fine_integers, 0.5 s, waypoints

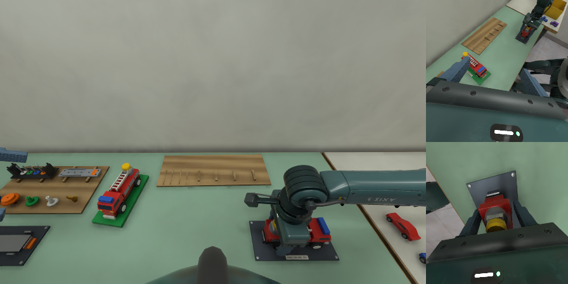R 307 -167 36, 1 0 -100, 100 0 1, 70. L 290 335 278, 38 -73 -57, -90 -42 -6, 110. Base. Head 0 40. Camera 114 0 509, 77 0 -64, 0 -100 0
30662,-16690,3582,22213,22117,21,6968,28972,33490,27813,20373,-13392,11213,11000,0,0,0,-16,6969

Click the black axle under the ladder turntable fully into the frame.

30682,-16693,2865,22260,22069,44,4607,28962,33491,27814,20371,-13390,11211,11000,-12,5,1,6,6968
